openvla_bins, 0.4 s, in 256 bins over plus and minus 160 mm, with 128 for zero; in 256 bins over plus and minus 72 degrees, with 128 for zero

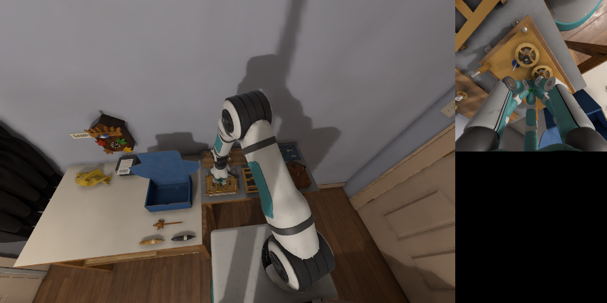R -37 163 995, 0 62 79, -100 7 -6, 8, tips 0 -12 146, 12 -5 146, 7 9 147, -7 9 146, -10 -4 146. Base. Camera 1829, 0 -62 -78

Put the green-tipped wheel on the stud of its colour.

128 128 128 128 128 128 18 128 127 128 130 127 127 129 130 127 127 129 128 126 127 127 128 128 128
